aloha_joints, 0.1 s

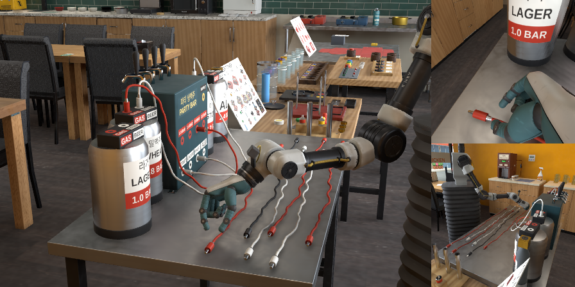R joints 24 3 69 -1 -42 57, 641 -247 44, 41 44 -80, 73 -69 0, 11, tips 15 28 124, 15 65 125, 7 43 74, -10 40 66, -21 39 59. Torso joints 360. Base. Camera 1174 836 630, -42 -86 -30, -90 45 0
[0.425, 0.053, 1.207, -0.020, -0.726, 0.990, 0.12, 0.015, 0.028, 0.124, 0.015, 0.065, 0.125, 0.007, 0.043, 0.074, -0.010, 0.040, 0.066, -0.021, 0.039, 0.059, 0.360, 0.000, 0.000, 0.000]

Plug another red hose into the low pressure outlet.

[0.480, 0.012, 1.083, -0.097, -0.660, 1.042, 0.12, 0.015, 0.028, 0.124, 0.015, 0.066, 0.125, 0.007, 0.043, 0.074, -0.010, 0.040, 0.066, -0.021, 0.040, 0.059, 0.360, 0.000, 0.000, 0.000]
